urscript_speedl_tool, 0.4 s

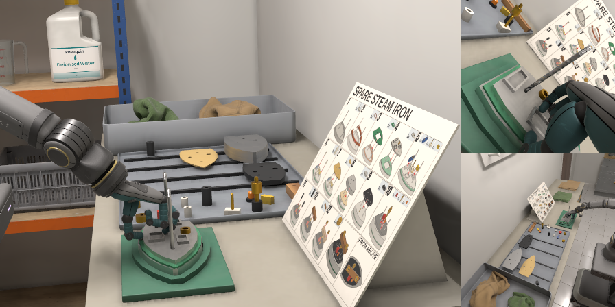R -147 426 1153, 11 99 -3, 98 -10 20, 20, tips 13 17 91, 14 61 92, 5 38 53. Base. Camera 467, -1 24 97, 100 4 0

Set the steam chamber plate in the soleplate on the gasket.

speedl(in_tool([0.000, 0.000, 0.001, 0.00, 0.00, 0.00]), a=5)
rq_move(182)
set_thumb([-0.003, -0.035, 0.010])
set_index([-0.005, 0.037, 0.013])
set_middle([0.000, 0.000, 0.000])
set_base([0.000, 0.000, 0.000])
